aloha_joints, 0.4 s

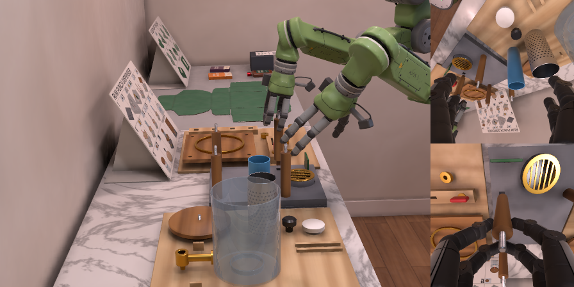R joints -21 -22 94 39 37 -125 -17, 515 -60 163, 21 -4 -98, 17 99 -1, 20, tips 18 -17 146, 18 19 146, -18 5 142, -18 -6 142. L joints 29 -19 91 48 95 -145 -100, 512 273 242, 33 -47 -82, 82 57 0, 126, tips 18 74 146, 18 -74 147, -18 -74 147, -18 74 146. Torso joints 818. Base. Camera 914 1474 697, -14 -93 -35, -99 17 -4
[0.506, -0.334, 1.587, 0.844, 1.659, -2.523, -1.747, 1.00, 0.018, 0.074, 0.146, 0.018, -0.074, 0.147, -0.018, -0.074, 0.147, -0.018, 0.074, 0.146, -0.370, -0.376, 1.646, 0.672, 0.652, -2.189, -0.295, 0.16, 0.018, -0.017, 0.146, 0.018, 0.019, 0.146, -0.018, 0.005, 0.142, -0.018, -0.006, 0.142, 0.818, 0.000, 0.000, 0.000]

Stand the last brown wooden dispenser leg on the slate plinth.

[0.506, -0.334, 1.587, 0.844, 1.659, -2.523, -1.747, 1.00, 0.018, 0.073, 0.147, 0.018, -0.074, 0.147, -0.018, -0.074, 0.147, -0.018, 0.074, 0.146, -0.366, -0.389, 1.622, 0.688, 0.633, -2.156, -0.316, 0.04, 0.018, 0.000, 0.138, 0.018, -0.006, 0.135, -0.018, -0.006, 0.136, -0.018, 0.006, 0.136, 0.818, 0.000, 0.000, 0.000]
